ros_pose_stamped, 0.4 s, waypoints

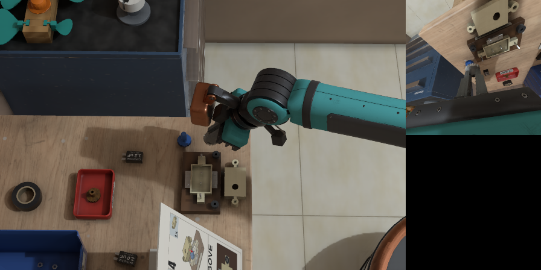R 698 -247 107, 48 -13 -87, 25 97 0, 10. Camera 719 406 1363, 0 -46 -89, -100 3 -2
pose: {position: {x: 0.6984, y: -0.2474, z: 0.1072}, orientation: {x: 0.121, y: 0.958, z: -0.034, w: 0.257}}
gripper: {position: 0.0105}

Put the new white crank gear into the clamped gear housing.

pose: {position: {x: 0.7205, y: -0.1924, z: 0.0779}, orientation: {x: 0.035, y: 0.965, z: -0.009, w: 0.259}}
gripper: {position: 0.0001}
